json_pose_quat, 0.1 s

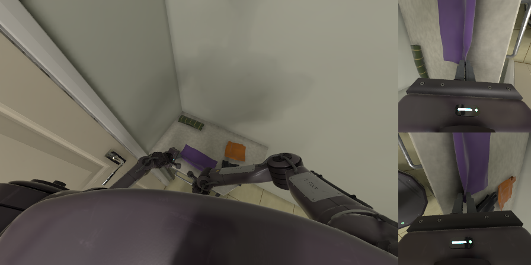R 340 -15 827, 55 -16 -82, 75 -34 57, 8. L 435 191 826, 50 -29 -82, -74 35 -57, 2. Base. Head 9 57. Camera 123 13 1631, 53 8 -84, 15 -99 0
{"right": {"position": [0.340, -0.015, 0.827], "rotation": [0.229, 0.796, 0.525, 0.195], "gripper": 0.008}, "left": {"position": [0.435, 0.191, 0.826], "rotation": [0.142, -0.504, 0.810, -0.265], "gripper": 0.002}, "base": [0.000, 0.000, 0.000], "head": [0.152, 0.998]}

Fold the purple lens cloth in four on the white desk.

{"right": {"position": [0.339, -0.014, 0.827], "rotation": [0.229, 0.796, 0.525, 0.196], "gripper": 0.019}, "left": {"position": [0.435, 0.191, 0.827], "rotation": [0.142, -0.504, 0.810, -0.266], "gripper": 0.018}}
